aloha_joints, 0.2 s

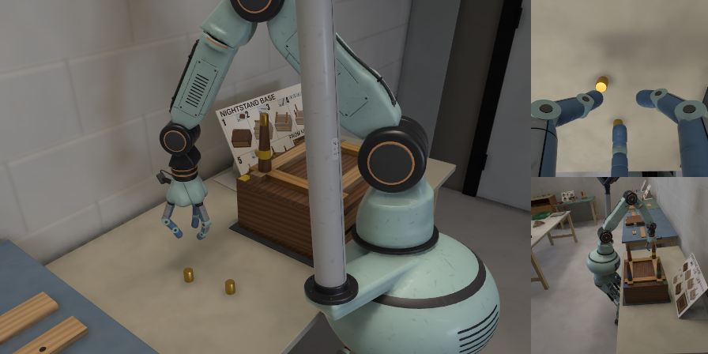R joints -36 31 115 -12 27 149, 336 260 122, 0 -1 -100, -23 -97 1, 43, tips 0 -29 146, 26 15 147, -25 15 146. Torso joints 255. Base. Camera -530 626 752, 73 -50 -47, -57 -82 -1
[-0.622, 0.542, 2.011, -0.213, 0.473, 2.605, 0.30, 0.000, -0.029, 0.146, 0.026, 0.015, 0.147, -0.025, 0.015, 0.146, 0.255, 0.000, 0.000, 0.000]

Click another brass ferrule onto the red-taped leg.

[-0.683, 0.616, 2.007, -0.260, 0.411, 2.682, 0.30, 0.000, -0.029, 0.146, 0.025, 0.015, 0.147, -0.025, 0.015, 0.146, 0.255, 0.000, 0.000, 0.000]
